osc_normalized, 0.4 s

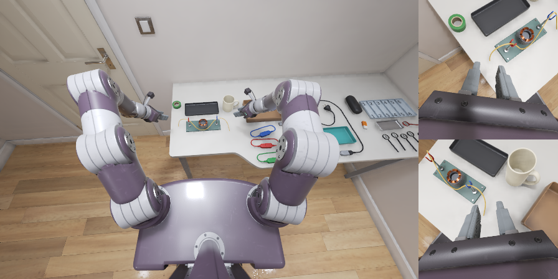R 563 -172 172, 41 46 -79, 75 -67 1, 32. L 544 253 170, 45 -40 -80, -66 -75 1, 32. Camera 7 0 861, 48 -1 -88, -1 -100 0

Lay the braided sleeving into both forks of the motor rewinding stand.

[-0.003, -0.004, 0.014, 0.000, 0.000, 0.000, 0.32, -0.003, 0.006, 0.020, 0.000, 0.000, 0.000, 0.32]
